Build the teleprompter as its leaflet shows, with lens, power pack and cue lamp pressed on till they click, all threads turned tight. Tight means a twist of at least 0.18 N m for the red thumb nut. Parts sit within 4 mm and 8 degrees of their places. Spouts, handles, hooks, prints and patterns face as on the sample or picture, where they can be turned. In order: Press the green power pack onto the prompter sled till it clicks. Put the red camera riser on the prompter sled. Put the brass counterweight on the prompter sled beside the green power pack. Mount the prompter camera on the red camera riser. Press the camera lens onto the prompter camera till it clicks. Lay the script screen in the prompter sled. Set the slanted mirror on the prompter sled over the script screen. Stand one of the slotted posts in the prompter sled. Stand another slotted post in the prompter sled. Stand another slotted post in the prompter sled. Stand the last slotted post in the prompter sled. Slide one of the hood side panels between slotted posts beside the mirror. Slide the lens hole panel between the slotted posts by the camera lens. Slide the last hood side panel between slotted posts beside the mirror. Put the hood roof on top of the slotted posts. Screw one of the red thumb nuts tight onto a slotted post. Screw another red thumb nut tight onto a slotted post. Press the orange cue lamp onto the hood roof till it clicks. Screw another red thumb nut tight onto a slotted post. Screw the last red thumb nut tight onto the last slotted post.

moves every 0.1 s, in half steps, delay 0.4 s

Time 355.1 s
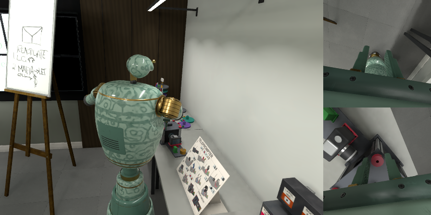C521 R513701642500600499400500506034e531636574 L379693694500600501597500524034e368634622

R500500500502392501500
R500498500502392501500
R501498498500394500500
R501500498500394500500e503492503
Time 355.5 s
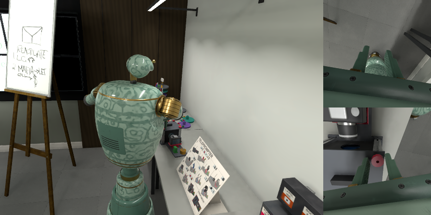C521 R513701642500600499424499435034e531636574 L379693694500600501597500524034e368634622

R500500500500394500500
R500498500500392500500
R498500499500392500500
R501500498500392500500
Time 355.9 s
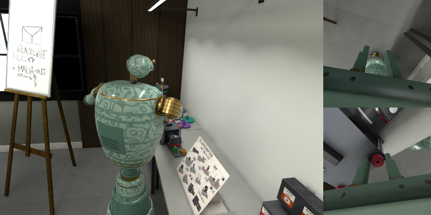C521 R513701642500600499492499400034e531636574 L379693694500600501597500524034e368634622

R501500498502392501500
R501498498502392501500
R500498500500394500500
R498500499500400500500
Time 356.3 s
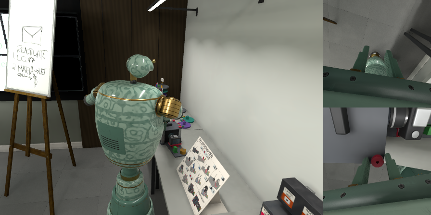C521 R513701642500600499572499430034e531635574 L379693694500600500597500524034e368634622

R498500499500428500500
R501500498500460500480
R501498498500482500500
R502498501500492500500
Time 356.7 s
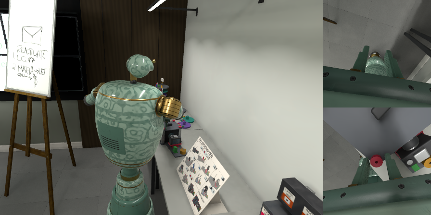C521 R513701642500600499600500491034e531635574 L379693694500600501597500524034e368634622

hold
hold
hold
R503498499500542500500
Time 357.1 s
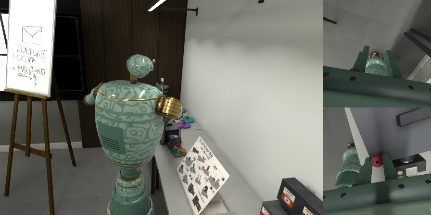C521 R512701642500600499596500528023e531635574 L379693694500600500597500524034e368634622

R503498499500586500500e506496501
R503498499500606500500
R502498501500608500500
R500498500500608500500
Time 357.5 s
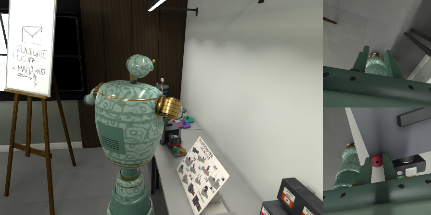C521 R512701642500600499596500528023e531635574 L379693694500600501597500524034e368634622

R500498500500608500500
R500498500500608500500
R500498500500608500500
R500498500500606500500
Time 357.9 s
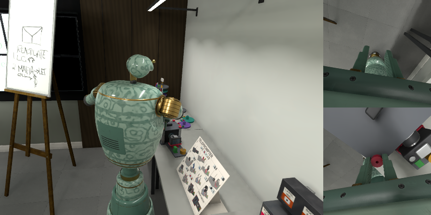C521 R512701642500600499588499453023e531635574 L379693694500600501597500524034e368634622

R500498500500606500500e502496501
R500498500500606500500
R502498501500608500500
R502498501500608500500
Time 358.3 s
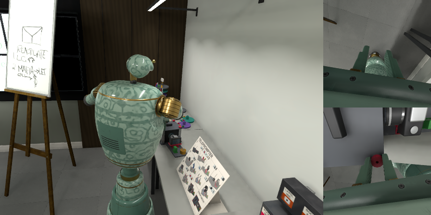C521 R512701642500600499539499408023e531635574 L379693694500600501597500524034e368634622

R502498501500606500500
R502498501500606500500
R502498501500606500500
R502498501500606500500
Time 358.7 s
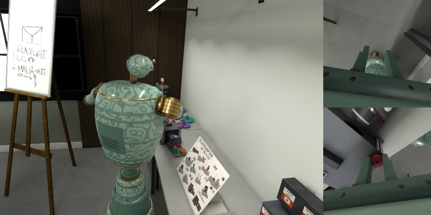C521 R512701642500600499463499407023e531635574 L379693694500600501597500524034e368634622

R502498501498608499500e498496504
R502498501498606499500
R502498501500606500500
R502498501500606500500
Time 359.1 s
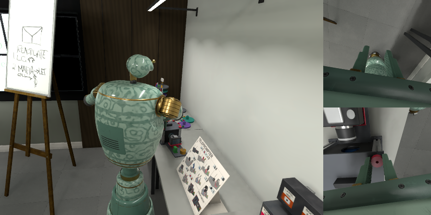C521 R512701642500600499405500468023e531637573 L379693694500600501597500524034e368634622

R502498501500606500500
R502498501500606500500
R502498501500606500500e500498500
R502498501500606500500
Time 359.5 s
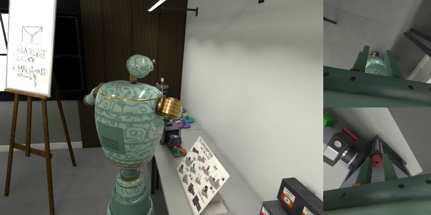C521 R512701642500600499406501535023e531636573 L379693694500600501597500524034e368634622

R502498501500606500500
R502498501501606498500
R502498501501600498510
R502498501500566500500
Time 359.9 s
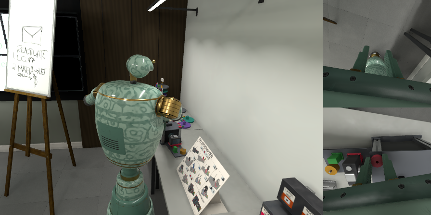C521 R512701642500600499458501591023e530637573 L379693694500600501597500524034e368634622

R500500500500524500500
R501500498500464500500
R499498497500416500500
R501498498500392500500e506492502
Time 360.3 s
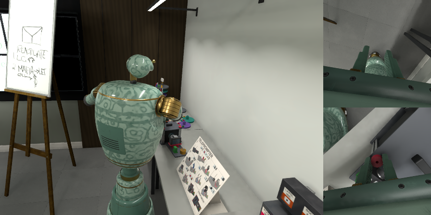C521 R512701642500600499531501595033e530638573 L379693694500600501597500524034e368634622

R500500500500388500500
R500500500500388500500
R498498499500386500500
R501498498500388500500
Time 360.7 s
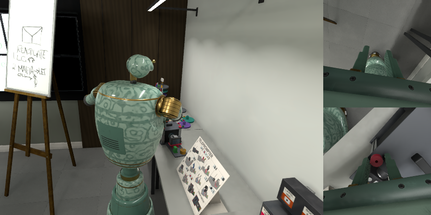C521 R513701642500600499515501599033e530638573 L379693694500600500597500524034e368634622

R501500498500388500500
R500500500500390500500
R500498500500388500500
R498498499500388500500
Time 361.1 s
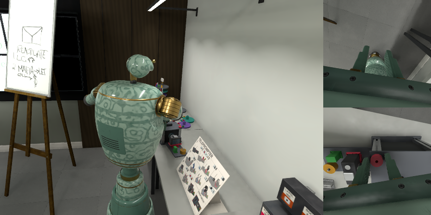C521 R512701642500600499430501571033e530636573 L379693694500600500597500524034e368634622

R501500498500388500500e508494501
R501500498500388500500
R501498498500388500500
R500498500499388502500
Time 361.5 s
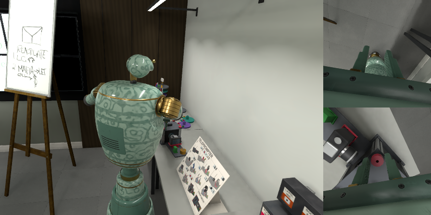C521 R513701642500600499400500509033e530636574 L379693694500600500597500524034e368634622

R500498500500388500500
R500498500500390500500
R501500498500388500500
R501500498500388500500
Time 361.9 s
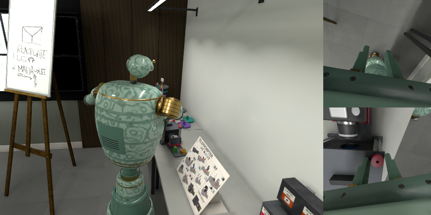C521 R512701642500600499426500433033e531636574 L379693694500600500597500524034e368634622

R501500498502388501500
R500498500502388501500
R500498500500388500500
R500500500500388500500
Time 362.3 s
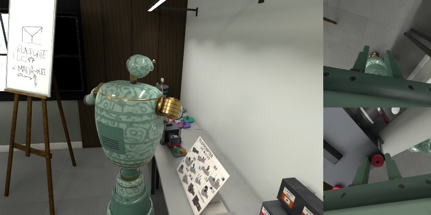C521 R513701642500600499498499400033e531635574 L379693694500600500597500524034e368634622

R500500500500388500500e504494502
R501500498500388500500
R501498498500394500500
R499498497500424500500
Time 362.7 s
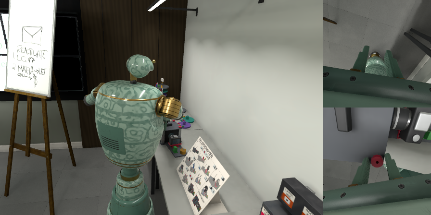C521 R513701642500600499571499430033e531635574 L379693694500600501597500524034e368634622

R498498499500460500480
R500500500500484500500
R500500500500494500500
R502500501500498500500
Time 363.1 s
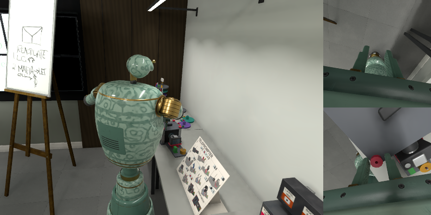C521 R513701642500600499600500502033e532635574 L379693694500600500597500524034e368634622

hold
hold
hold
hold
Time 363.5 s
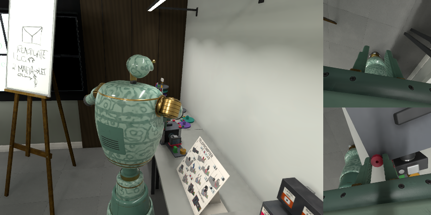C521 R512701642500600499598500522025e531635574 L379693694500600501597500524034e368634622

R502500501500546500500
R502500501500592500500
R502500501500614500500
R502500501500616500500e503498499
R502500501500614500500
